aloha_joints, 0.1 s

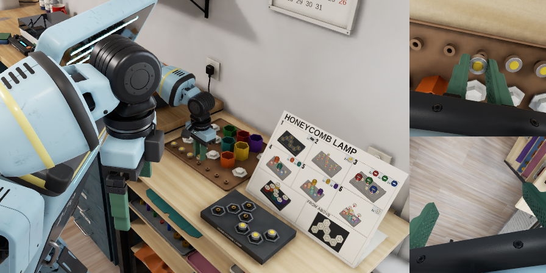R joints 11 139 53 98 -36 105 -134, 349 -254 500, 0 0 -100, 0 100 0, 110. L joints 104 92 -97 119 82 -75 78, 350 473 50, 1 0 -100, -76 65 -1, 21. Torso joints 433. Base. Camera 509 -712 927, -10 83 -55, 99 15 4
[1.821, 1.606, -1.698, 2.075, 1.432, -1.305, 1.354, 0.20, 0.187, 2.434, 0.921, 1.713, -0.621, 1.831, -2.344, 1.00, 0.433, 0.000, 0.000, 0.000]

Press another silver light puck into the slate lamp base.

[1.841, 1.498, -1.649, 2.083, 1.451, -1.376, 1.461, 0.00, 0.186, 2.434, 0.920, 1.712, -0.621, 1.831, -2.345, 1.00, 0.433, 0.000, 0.000, 0.000]
